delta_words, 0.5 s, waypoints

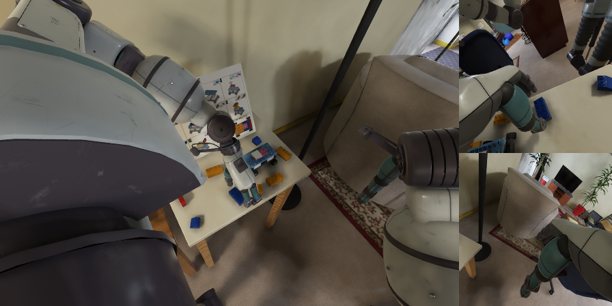R 382 457 246, 0 100 0, 85 0 52, 119, tips 21 -14 152, 30 130 154, 6 130 155. L 33 657 321, 0 100 0, -64 0 76, 75, tips 22 -11 153, 30 -108 155, 6 -106 154. Base. Head 58 53. Camera 1457, 0 80 60, 100 0 0

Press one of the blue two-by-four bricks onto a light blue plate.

R right 0i500500500m500500500 L left 1 down 7 near 1 tipaway 0 close 1t500501500i500503500m499500500 B500500500
